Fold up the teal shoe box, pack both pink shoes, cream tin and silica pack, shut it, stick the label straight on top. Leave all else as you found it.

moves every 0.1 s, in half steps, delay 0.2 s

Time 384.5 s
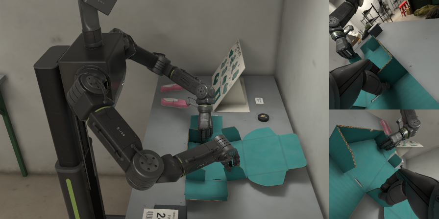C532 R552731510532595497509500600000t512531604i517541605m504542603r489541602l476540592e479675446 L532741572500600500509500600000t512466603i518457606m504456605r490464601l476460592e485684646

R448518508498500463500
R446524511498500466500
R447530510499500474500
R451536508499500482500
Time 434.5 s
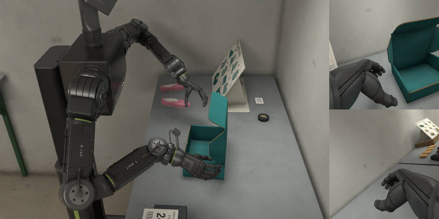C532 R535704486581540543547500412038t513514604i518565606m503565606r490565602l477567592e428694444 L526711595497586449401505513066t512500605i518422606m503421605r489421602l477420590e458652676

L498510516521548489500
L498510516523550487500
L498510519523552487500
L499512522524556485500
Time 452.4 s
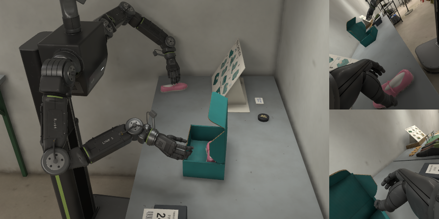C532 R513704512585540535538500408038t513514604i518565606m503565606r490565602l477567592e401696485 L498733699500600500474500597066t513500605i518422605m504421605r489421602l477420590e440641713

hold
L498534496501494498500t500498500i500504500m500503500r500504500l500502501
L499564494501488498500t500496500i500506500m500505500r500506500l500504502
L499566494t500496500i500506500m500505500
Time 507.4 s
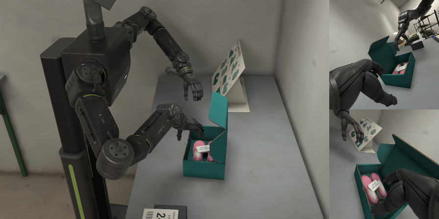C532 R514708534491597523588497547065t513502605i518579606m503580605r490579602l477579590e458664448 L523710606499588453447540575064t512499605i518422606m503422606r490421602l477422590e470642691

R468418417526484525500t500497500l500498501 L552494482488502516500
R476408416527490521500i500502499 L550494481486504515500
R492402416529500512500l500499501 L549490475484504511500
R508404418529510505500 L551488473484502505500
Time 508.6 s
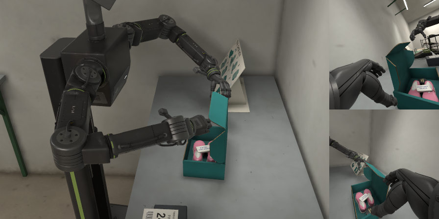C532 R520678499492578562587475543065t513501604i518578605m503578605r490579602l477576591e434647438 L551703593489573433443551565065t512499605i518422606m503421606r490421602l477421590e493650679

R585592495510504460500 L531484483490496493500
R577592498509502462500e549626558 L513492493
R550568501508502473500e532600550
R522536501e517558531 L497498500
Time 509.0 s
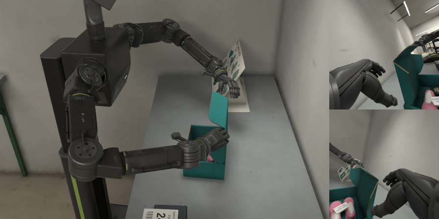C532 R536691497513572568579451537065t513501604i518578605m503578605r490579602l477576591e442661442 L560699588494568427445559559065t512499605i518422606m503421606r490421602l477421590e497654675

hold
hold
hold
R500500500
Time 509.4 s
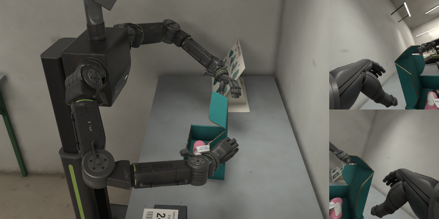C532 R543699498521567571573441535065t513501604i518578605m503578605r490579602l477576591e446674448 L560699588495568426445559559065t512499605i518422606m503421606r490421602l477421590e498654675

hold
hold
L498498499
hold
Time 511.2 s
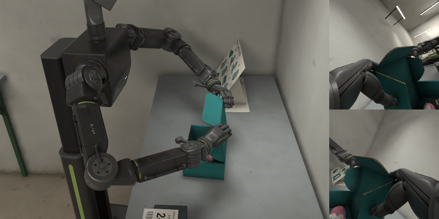C532 R540700520531566568563432537067t513499604i518579605m503578605r490579602l477576591e445680452 L549701568504566425454568557066t513501605i518422606m503422606r490422602l477422591e497665671

R462526506494500458500t501504501i500499501 L461524505492500458500t500492499i500506500m500504500r500505500l499503500
R457534507492500451500t500502501i500498501r500498500l499502499 L457532507491500450500t500495499i500505499l499502500
R452542506490500447500t500507501i500494501m500498500r500493500l499498501 L453542509489500446500t500498500i501503500m500502500r500504500l500501499
R460548497492500458500i500494500e451550561 L464546518492498458500t500500499i501501500l499499498
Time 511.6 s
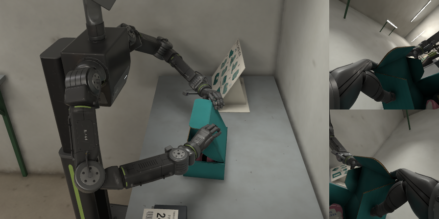C532 R533704522548558566543419540067t513499605i518579605m503578605r490579602l477576591e434691459 L542704569521559422474580554052t513491605i517427606m503427605r490428602l477429593e486676673

R477548487497500478500e474530541 L480546520t500499500i501504500m500502500r500504500l499501498
R497544485504500491500e496522532 L501544516493500492500i500503500l499502498
R511540489511500496500t499505500m500499500l500499500e510528540 L512538507490500500500t499500500
R515536494511500499500i500498500r500499500e514528544 L512514514490500503500i500501500e506504495
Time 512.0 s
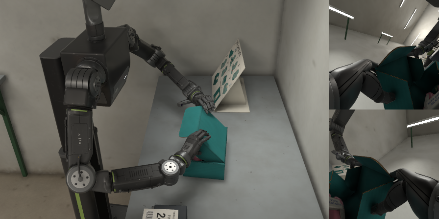C532 R527711522561548563522413545061t513502606i517575606m503576605r490572602l477574592e425701469 L536711572535547419495587549050t513491605i518428606m503429605r490432602l477432592e478684672

R510528500508500499500t500504500i500497500m500498500l500499500e511524539 L500484530t501500500i500502500m500501500r500502500l500501500
R503522502507500498500t501505500i500496500m500497500r500498500l500499500e508516529 L483460558t501507500i500493500m500492500r500487500l500494500
R499518502506500499500t501503499r500498500l500498500 L470452572t501506500i500494500m500494500r500490500l500490500
Rt501501499i500497500r500497500l500497500 L475462556t500508500i500492500m500492500r500488499l500488499
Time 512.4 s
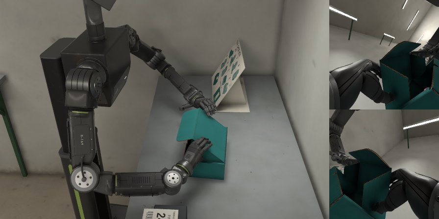C532 R529717520562543566520410539055t512507605i517573605m503575605r490572602l477573592e427705476 L538714574535544417495589545048t512491605i518431605m504431605r490435602l477433591e478685671

Rt501498500 L485480529
R500504500t501497500i500498500
Rt501496500 Lr500499500
hold
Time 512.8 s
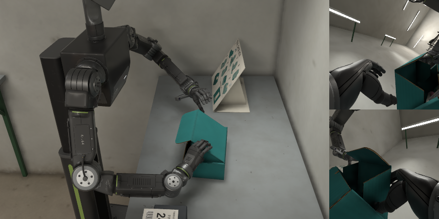C532 R529719520562541567520409537051t512509605i517573605m503573605r490569602l477570592e427706478 L534707584535544417495589545063t513498605i518423606m503423605r490422602l476422591e474677679

Rt500494500i500498500 L496492499t500498500i500501500m500503500r500504500l500503501
R500504500 L479460491492492507500t500496500i500504500m500505500r500506500l500505501
R500508500i500499500m500501500 L460424480483486515500m500505500l500505501
R500510500 L442404463477484520500t500496500i500504500m500505500r500505500l500504500
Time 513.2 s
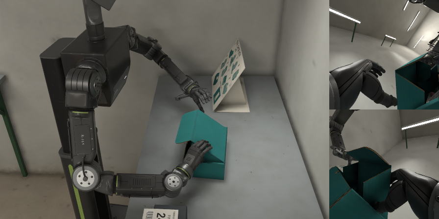C532 R529719520562541567520409537051t512510605i517574605m503573605r490568602l477570592e427706478 L534707584535544417495589545065t513499605i518422606m503422605r490422602l477423591e474677679

R499510502 L437408447476486522500t500496500i500504500m500505500r500505500l500501499
Rt501492500 L434434424478492519500i500504500m500505500r500505500l499499499
L435466407481496515500t500496500i500504500m500505500r500505500l499497498
R502508501 L436498396484496511500t500496500i500504500m500505500r500505500l499497498
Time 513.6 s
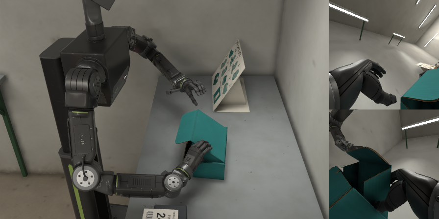C532 R529720520562541567520409537050t512512605i517575605m503574605r490568602l477570592e428706478 L526693579538538416481592533054t513495605i518427606m503429605r490429602l478432593e466677682

R502508501501500498500 L440524391490492507500t500496500i500504500m500505500r500505500l499497498
L441542389496484505500t500496500i500504500m500505500r500505500l499493498
L443552391502478504500t500496500i500505500m500505500r500505500
L444558392508472503500t500496500i500505500m500505500r500505500l499493498
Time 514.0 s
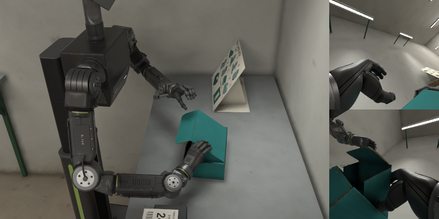C532 R528720520562541567520409537049t512513605i517576605m503574605r490568602l477570592e428706479 L514690561538533414473593523045t513490605i518432606m504435605r490435602l478432593e456695669

L448556397510468503500t500495500i500506500m500505500r500505500
L464540429t500495500i500506500m500505500r500505500
L483518467504488501500t500495500i500506500m500505500r500505500
L496506492t500495500i500506500m500505500r500505500
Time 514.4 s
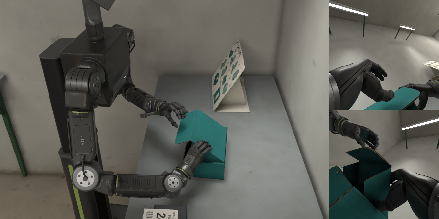C532 R528720520562541567520409537049t512513605i517576605m503574605r490568602l477570592e428707479 L505700543551536422468592521034t513486605i518438606m504441605r490441602l477428592e435709643

Lt500495500i500506500m500505500r500505500
Lt500495500i500506500m500505500r500505500
Lt500495500i500507500m500505500r500505500
Lt500495500i500507500m500505500r500505500
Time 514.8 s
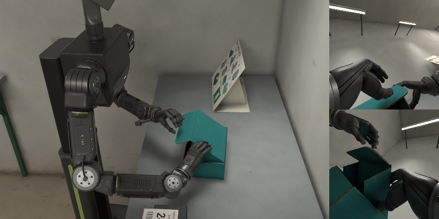C532 R528720520562541567520409537049t512513605i517576605m503574605r490568602l477570592e428707479 L503702538555537425466592521022t513480605i518445606m504447605r490447602l477427592e428710636

L503500502t500495500r500503500
Lt500495500
L503502502t500495500
Lt500498499i500501499
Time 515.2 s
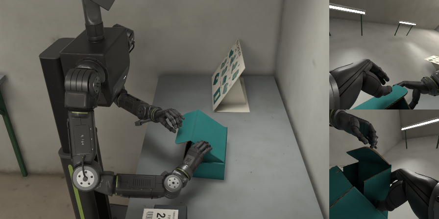C532 R528720520562541567519409537049t512513605i517576605m503574605r490568602l477570592e428707479 L503702538555537425466592521009t513474605i518453606m504453605r490452602l477427592e428710636

Lt500494498i500503498m500502499
Lt499498500i500499500m499500500l500522500
Lm499500500l500523500
L499514502m500499500
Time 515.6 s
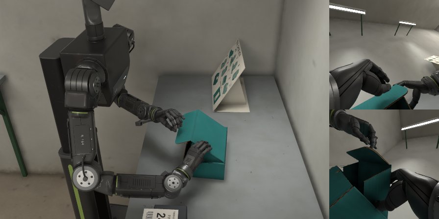C532 R528720520562541567519409537049t512513605i517576605m503574605r490568602l477570592e428707479 L503703538555537425466592521001t513469604i518456604m504454605r490452602l477427592e429710636

L493538502l500507499
L496552502l500503499
L506550499
L518542499
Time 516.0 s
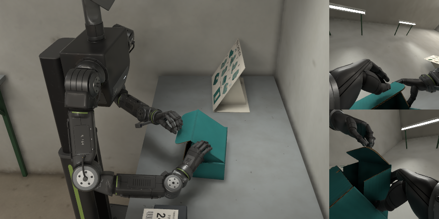C532 R528720520562541567519409537049t512513605i517576605m503574605r490568602l477570592e428707479 L502706538555537425466592521003t512469605i518453606m503453605r490453602l476450592e429710637

L525534497
L528526496
L531522496
L531516496
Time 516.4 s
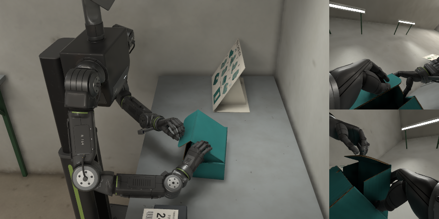C532 R528720520562541567519409537049t512513605i517576605m503574605r490568602l477570592e428707479 L505714538555537425467592521002t512468605i518453606m503453605r490453602l477451592e433711638

L532512497
L527508498r499499501
hold
L508502499r499498501
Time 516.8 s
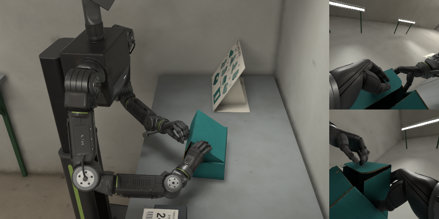C532 R528720520563540567519409537049t512513605i517576605m503574605r490568602l477570592e428707479 L510716537555537425467592521003t512468605i518453606m503453605r490454601l478452591e438712636

Ll499499501
hold
Lr500497501
R504506505491488508500 L502506501
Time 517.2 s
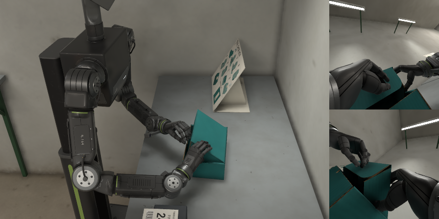C532 R528720520563540567519409537049t512513605i517576605m503574605r490568602l477570592e428707479 L511717537555537425466592521003t512468605i518453606m503453605r489454602l478452591e440712636

R509504512474466521500 L499516502l498499500
R512502517459450534500 L496522502l498499500
R513502520451446541500 L494524501
R510504520446452541500 L493522502l498499500
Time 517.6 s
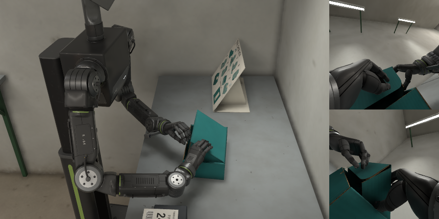C532 R529720521551550570521414547050t511511605i517575605m503574605r490568602l477570592e431704475 L511718537556537426467592521003t512468605i518453606m503453605r490452602l478451592e440712636

R507506520444458537500 L490520503
R506498522438466531500 L486514505
R502484527435472523500 L481508505l497498501
R497478523430478509500e573430478 L476504515r499498501
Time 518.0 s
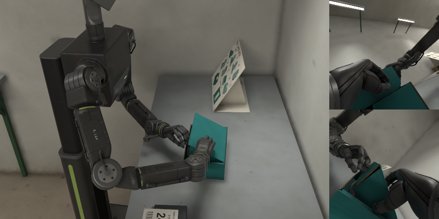C532 R530721525516580558520439577056t513507605i516576605m503574605r490568602l477570592e448692463 L510722537555537426466592521003t512468605i518453606m503453605r490453602l477452591e439712636

R491482516428482495500 L471500528
R486498502429482484500 L474492553r500500501
R482514494435482476500t500499500i501502501m500504500r500510500l500504499 L481478581r501501499l501501500
R484526491450484477500i502502501l500510498 L491472581r501502499
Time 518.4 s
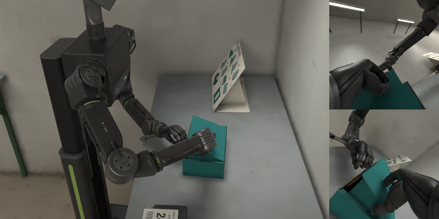C532 R529719526506598521511478597060t513502605i516576605m503574605r490568602l477570592e461681459 L506723540555537426466592521003t512468605i518453606m503453605r489451603l475450592e437711638

R490530490471490485500i502502501m500504500 L495480552
R495528494i502500500
R496522495i502498500 Ll501500500
R498514499
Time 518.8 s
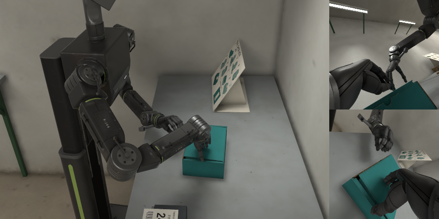C532 R527724524517598495502505600065t513501605i517581605m503578605r490578602l476579590e464677458 L504719552555537425466592521003t512468605i518453606m503453605r490453602l476451592e434707650

R498506499i501496501
Ri501495501
Ri501494501
hold
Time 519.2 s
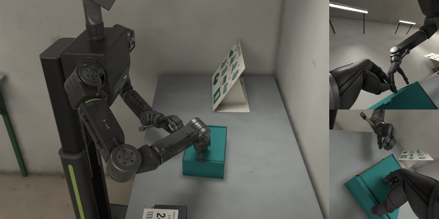C532 R527725524517598495502505600066t513501605i517582605m503578605r490578602l476580590e463677458 L504719552555537425466592521003t512468605i518453606m503453605r490453602l477451592e434706650

Ri502493501
hold
Ri502492501
L497498500
Ri501491501
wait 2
R513484477510514500500t500504500i500491500m500495500r500494500l500495502 L513480520514494511500
R524468453522528501500t500510500i500487500m500489500r500488500l500490502 L528462539529492522500
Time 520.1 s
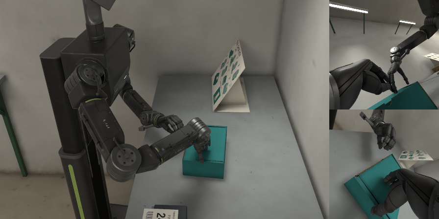C532 R527725524517598496502504600066t513501605i518580605m503578605r490578602l476580590e463677458 L504719552555537425466592521003t512468605i518453606m503453605r490453602l477451592e434706650

R517468432532542497500t500511500i500489500m500488500r500488500l500489501 L542454550539492525500
R498484423538550494500t500510500i500488500m500488500r500488500l500488500 L549458548542496524500
R477500422537556491500t500510500i500489500m500488500r500490500l500490500 L562468540545500520500
R460508424536560490500t500510500i500495500m500494500r500495500l500495500 L576478536549506518500
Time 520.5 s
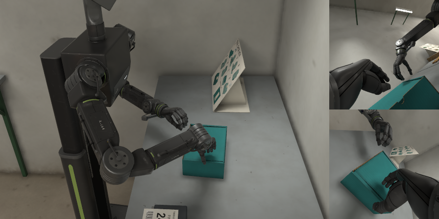C532 R530721516517598506519490598045t513510605i518567605m503568606r490567602l477569592e458676455 L510714559552556435455582534003t512468605i518453606m503453605r490453602l477451592e428705651

R438510430534560488500t500501500r500496500l500496500 L588488533551516516500e620520504
R419510438533560487500t500508498i500494499m500496499 L594496532549526518500e663500534
R408508449528552486500t500502500i500498500m500498500 L589498535544534518500e680470558
R408504462523544487500t500509498i500496499m500497499 L582498540538538519500e676442567
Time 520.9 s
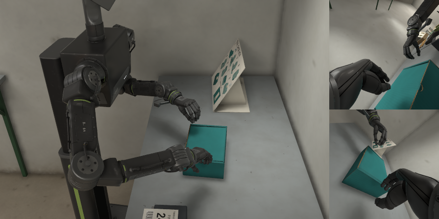C532 R523722503528594519551468580029t513518605i518560605m503560606r490559602l477561592e438673446 L523711565541578452450563559003t512468605i518453606m503453605r490453602l477451592e437708648

R418504472516536489500t500499500i500501500m500501500 L575498547531542522500e656428559
R427504480510528490500t500499500 L566496548526544522500
R426506481509526492500i500502501 L548494537517532518500
R417504477509528489500
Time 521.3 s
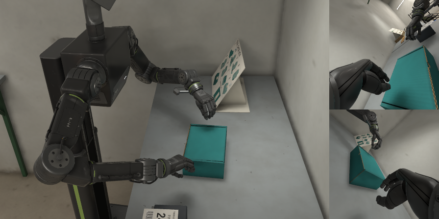C532 R508723497541588523566454559021t513523604i518556605m503557605r490558602l476560592e418663442 L538712572520591465461541583003t512468605i518453606m503453605r490453602l477451592e468700658

R400504469508532486500e324554612
R385504460508536483500e308560665 L496498502500502500500
R378506449509540479500m500499500e321560713
R379510440508542476500e360554738
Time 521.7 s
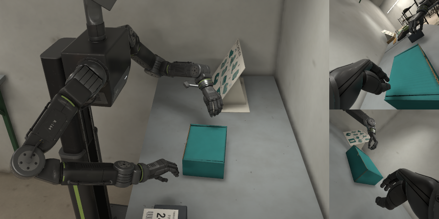C532 R494724493551584520571446544024t513521604i518558606m503558605r490558602l476560592e393670453 L542712575511594468468534588003t512468605i518453606m503453605r490453602l477451592e479694661

R392514427509544472500
R406516415510542467500
R428518400511542463500
R454520386512540459500
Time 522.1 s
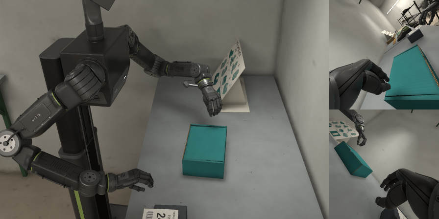C532 R474725481567574510571433523024t513521604i518558606m503557605r490558602l476560592e367680492 L542711576511594468469534589003t512468605i518453606m503453605r490453602l477451592e480694661

R478522377512536459500e566576533
R495522378512532461500e575572497
R502516408509524472500e558550487
R503508450
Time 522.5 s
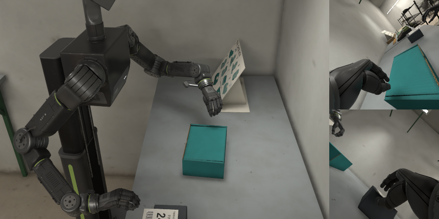C532 R467728461584555498555416503024t513521604i518558606m503557605r490558602l476560592e373692510 L542711576511594468469534589003t512468605i518453606m503453605r490453602l477451592e480694661

hold
hold
hold
R516500502t500501500i500497500m500499500r500499500l500498500
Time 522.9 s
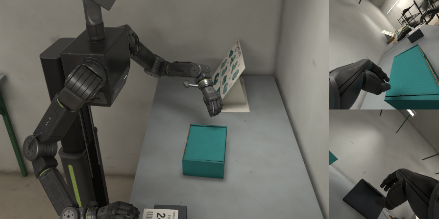C532 R468729452588547493547412496024t513521604i518558606m503557605r490558602l476560592e380698508 L542712575511594468469534589003t512468605i518453606m503453605r490453602l477451592e480694661

R532500502t500504500i500494500m500495500r500495500l500495500
R537500501i500494500l500495500
R533498500t500504500i500494499m500495500r500495500l501495500
R520498500t500503500i500494500m500495500r500495500l501494500
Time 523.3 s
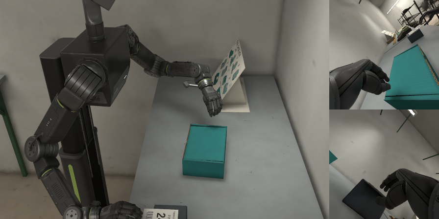C532 R471729452588547492547412496019t513523604i518554606m503555605r490556602l476557592e381699508 L542712575511594468469534589003t512468605i518453606m503453605r490453602l477451592e480694661

R510498500t500503500i500494500m500495500r500495500l500495500
R503500500t499503500m500495500r500495500l500495500
Rt499504500i500494500m500495500r500495500l500495500
R500500500t500504500m500495500r500495500l500495500
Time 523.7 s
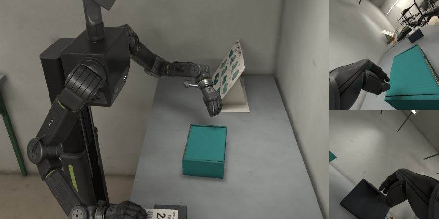C532 R475729452588547492547412496009t513527604i518547606m503549605r490550602l477551592e384701507 L542712575511594468469534589003t512468605i518453606m503453605r490453602l477451592e480694661

Rt500504500i500499499m500495500r500495500l500495500
Rt500504500i499500499m500500499r500496500
Rt500504500i499500499m500501499
Ri500501499
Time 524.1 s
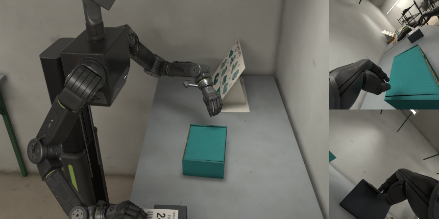C532 R475729452588547492547412496001t513531604i518545606m503545606r490544602l477545592e384701507 L542712575511594468469534589003t512468605i518453606m503453605r490453602l477451592e480694661

Rt501505498i500492497m500496499l500496500
Rt501510496i500489496m500494499r500498499
Rt502514494i499487495m501494498r500497499
Ri498489495
Ri498490496
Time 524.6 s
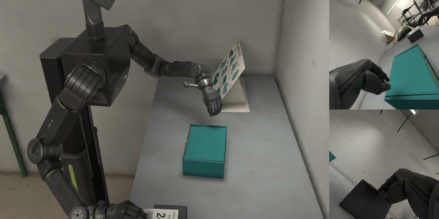C532 R475728452588547492547412496000t513532604i519542606m503544605r489542602l476541592e384701507 L542712576511594468469534589003t512468605i518453606m503453605r490453602l477451592e480694661

hold
R498494499501500498500r501498499
R497484500501500496500
R494464501500500493500
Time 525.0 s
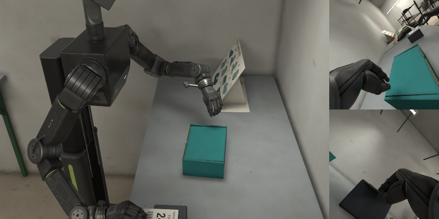C532 R475728452588547492546411496000t513532604i519543606m504544605r489542602l477540592e384701507 L542712575511594468469534589003t512468605i518453606m503453605r490453602l477451592e480694661

R492446501499500489500e485490506
R486422502499500484500e478486509
R483404502498500483500e476482509
R483394502498500486500e471478511
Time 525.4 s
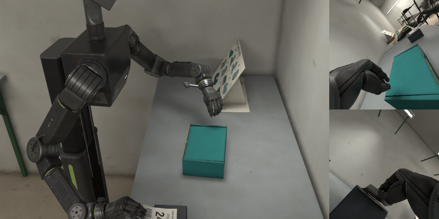C532 R475722452590542492542409496000t513534604i519542605m504543605r490541602l477540592e383700508 L542712575511594468469534589003t512468605i518453606m503453605r490453602l477451592e480694661

R485392506e478482519
R517420531498498503500
R557456561495496516500
R585480583493496525500
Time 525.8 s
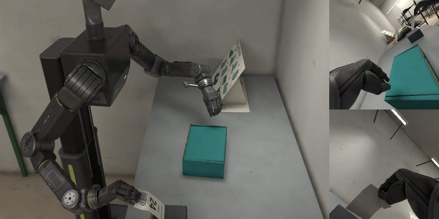C532 R472703452593537491536407497000t513534604i519542605m504543605r490540601l477540592e378696509 L542712575511594468469534589003t512468605i518453606m503453605r490453602l477451592e480694661

R596488591494496528500e481476445
R598490593494498528500e485466405
R596488591494498528500
R593486589493500525500
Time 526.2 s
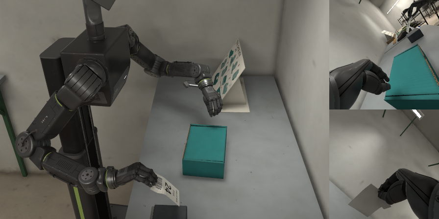C532 R487700466586550492550413501000t513534604i519541605m504543605r490540601l477540592e375694507 L542712576511594468469534589003t512468605i518453606m503453605r490453602l477451592e480694661

R591484588496504522500e579444296
R591484588495510519500e626470322
R591486588497514518500e657514381
R587486590496520512500e658570468
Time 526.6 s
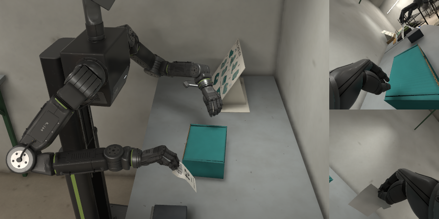C532 R505698482578561489562422503000t513534604i519541605m504543605r490540601l477540592e380685477 L542711575511594468469534589003t512468605i518453606m503453605r490453602l477451592e480694661

R583486599498524503500e643610550
R568490615500522490500e611622615
R551496627503518477500
R532508633503510470500m500495498
